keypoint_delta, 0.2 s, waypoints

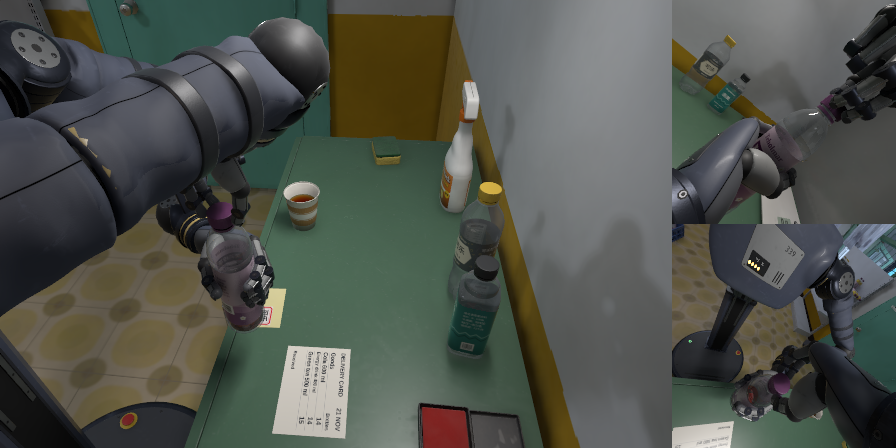R -142 334 424, 0 100 5, -87 -3 50, 31, tips 14 25 124, 25 71 126, 4 70 125, -10 42 56, -22 42 50. L -144 447 398, 10 2 -99, -99 7 -10, 24, tips 15 -28 122, 21 -70 124, 4 -63 123, -12 -66 121, -27 -76 109. Camera 1506, -1 65 76, 100 2 0

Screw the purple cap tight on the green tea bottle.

R500500500514501493486500508t500492500i499506500m502510500r500499504l501498505 L500500500515498501485500498t501478494i500513498m500500500r500499500l499503500
